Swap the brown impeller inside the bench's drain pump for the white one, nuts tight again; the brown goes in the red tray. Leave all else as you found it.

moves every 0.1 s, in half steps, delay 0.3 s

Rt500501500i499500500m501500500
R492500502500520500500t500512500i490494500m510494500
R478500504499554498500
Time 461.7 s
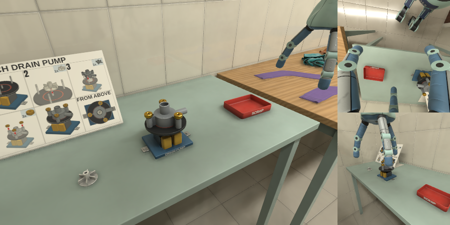C530 R584538358499600501401500489142t500418647i571541647m429541647e576462272

R464500505499574498500t500511499i491495499m509495499
R454500507500578500500t500507499i491495499m509495499
R446500508500578500500t500506500i490495500m510495500
R436500511500580500500t500505500i490494500m510494500
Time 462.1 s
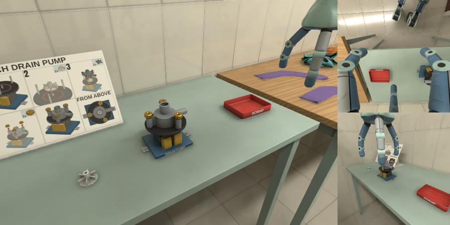C530 R579538358500600500403500523124t500430647i561535647m439535647e577462272

R428500511501580502500t500506500i489494500m511494500
R424500512501580502500t500507500i490494500m510494500
R424500510500580500500t500508500i490494500m510494500
R422502511500580500500t500508500i490494500m510494500
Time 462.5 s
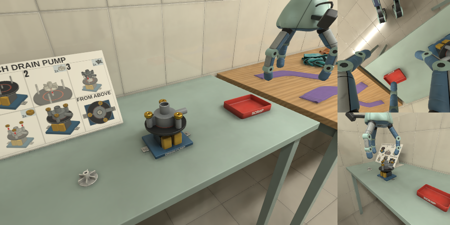C530 R566538361500600500433500574101t500437647i549529647m451529647e577462275

R420502513502580501500t500508500i490494500m510494500
R420502513502580501500t500509500i490494500m510494500
R422504513501578502500t500510500i490494500m510494500
R422506513501578502500t500512500i490494500m511494500
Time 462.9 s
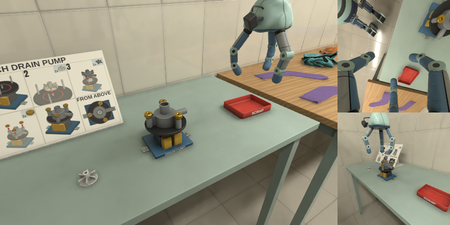C530 R551538363501600500479501598080t500446646i539523647m461523647e577463280

R422508513502578501500t500512500i489494500m511494500
R424510510502580501500t500512500i489494500m511494500
R424516510501582502500t500512500i489494500m511494500
R424520512501578502500t500512500i489494500m511494500
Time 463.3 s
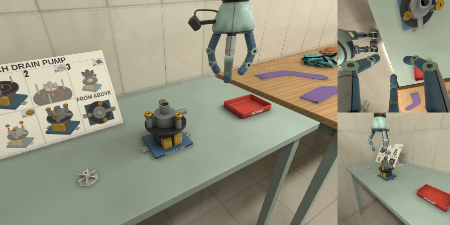C530 R531539366501600500544500590050t500461647i526515647m475515647e572466290

R426526512502578501500t500512500i493496500m507496500
R432534510502580501500t500512500i495497500m505497500
R444540508501580502500t500512500i496498500m503498500
R458544506500578500500t500502499i495497498m505497498
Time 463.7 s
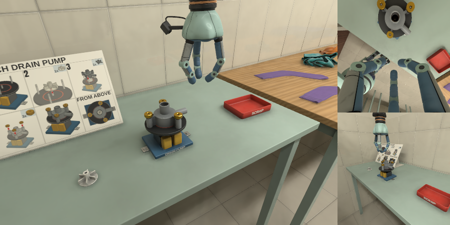C530 R514544368500600500587500549022t500475647i514508647m486508647e564470298

R472546504502578499500t500504498i491495496m509495496
R484544503502580501500t500502500i498498499m502498499
R494536500501580502500t500506499i496497498m504497498
R500526500500580500500t500508497i493496496m507496496
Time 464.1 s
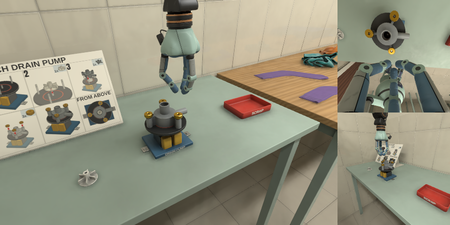C530 R505553369501600500600499491008t500484646i508505646m492505646e558474303

R500516500502560499500t500499500i501501500m499501500
R500506500502526499500t500499502i504503502m496503502
hold
hold
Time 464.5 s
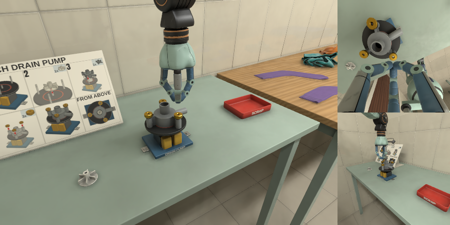C530 R504559370500600500580500440000t500489645i506503644m494503644e557475304

R500500500
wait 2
R498522501
R498546501
R498552501
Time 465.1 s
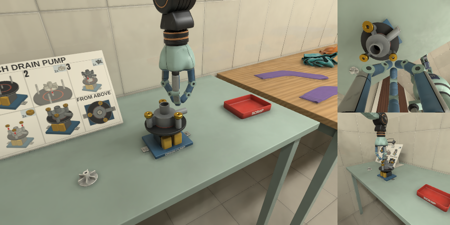C530 R504559370500600500579500439007t500488647i510506646m490506646e557474304

R500542500500492500500
R500522500500450500500
R499512498498406501500
R500512500498386501500
